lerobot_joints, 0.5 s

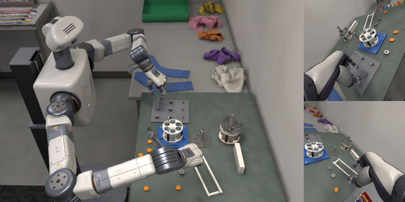R joints 86 75 -70 88 118 -66 -20, 559 -376 183, 0 30 -95, 82 55 18, 21, tips 15 22 125, 15 71 126, 7 44 74, -10 40 66, -22 39 59. L joints 78 48 -68 134 63 -83 54, 435 90 108, 0 -1 -100, -87 50 0, 23, tips 15 -20 124, 15 -73 126, 6 -43 74, -10 -40 66, -21 -40 59. Torso joints 621. Camera 495 -1081 1069, -6 76 -65, 100 4 -4
{"right_j1.pos": 86.0, "right_j2.pos": 75.2, "right_j3.pos": -70.5, "right_j4.pos": 87.8, "right_j5.pos": 118.1, "right_j6.pos": -66.0, "right_j7.pos": -20.2, "right_grip.pos": 21, "right_thumb_x.pos": 15.2, "right_thumb_y.pos": 21.8, "right_thumb_z.pos": 124.7, "right_index_x.pos": 15.5, "right_index_y.pos": 71.0, "right_index_z.pos": 125.7, "right_middle_x.pos": 6.6, "right_middle_y.pos": 43.6, "right_middle_z.pos": 73.8, "right_ring_x.pos": -10.1, "right_ring_y.pos": 40.4, "right_ring_z.pos": 66.1, "right_little_x.pos": -21.5, "right_little_y.pos": 39.5, "right_little_z.pos": 59.4, "left_j1.pos": 78.4, "left_j2.pos": 47.6, "left_j3.pos": -68.4, "left_j4.pos": 134.4, "left_j5.pos": 63.5, "left_j6.pos": -82.5, "left_j7.pos": 53.8, "left_grip.pos": 24, "left_thumb_x.pos": 14.7, "left_thumb_y.pos": -20.0, "left_thumb_z.pos": 124.4, "left_index_x.pos": 15.1, "left_index_y.pos": -73.0, "left_index_z.pos": 125.6, "left_middle_x.pos": 6.1, "left_middle_y.pos": -43.3, "left_middle_z.pos": 74.1, "left_ring_x.pos": -10.0, "left_ring_y.pos": -40.4, "left_ring_z.pos": 65.9, "left_little_x.pos": -21.1, "left_little_y.pos": -39.6, "left_little_z.pos": 59.0, "t1.pos": 621.1}

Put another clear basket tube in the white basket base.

{"right_j1.pos": 86.0, "right_j2.pos": 75.2, "right_j3.pos": -70.5, "right_j4.pos": 87.8, "right_j5.pos": 118.1, "right_j6.pos": -66.0, "right_j7.pos": -20.2, "right_grip.pos": 21, "right_thumb_x.pos": 15.2, "right_thumb_y.pos": 21.8, "right_thumb_z.pos": 124.2, "right_index_x.pos": 15.4, "right_index_y.pos": 71.2, "right_index_z.pos": 125.7, "right_middle_x.pos": 6.5, "right_middle_y.pos": 43.7, "right_middle_z.pos": 73.7, "right_ring_x.pos": -10.5, "right_ring_y.pos": 40.4, "right_ring_z.pos": 65.7, "right_little_x.pos": -20.5, "right_little_y.pos": 38.9, "right_little_z.pos": 58.9, "left_j1.pos": 78.1, "left_j2.pos": 47.2, "left_j3.pos": -68.9, "left_j4.pos": 134.3, "left_j5.pos": 62.8, "left_j6.pos": -82.7, "left_j7.pos": 53.9, "left_grip.pos": 24, "left_thumb_x.pos": 14.8, "left_thumb_y.pos": -19.9, "left_thumb_z.pos": 124.4, "left_index_x.pos": 15.0, "left_index_y.pos": -73.2, "left_index_z.pos": 125.5, "left_middle_x.pos": 5.9, "left_middle_y.pos": -43.6, "left_middle_z.pos": 74.2, "left_ring_x.pos": -10.0, "left_ring_y.pos": -40.4, "left_ring_z.pos": 65.5, "left_little_x.pos": -20.9, "left_little_y.pos": -39.6, "left_little_z.pos": 59.2, "t1.pos": 621.1}
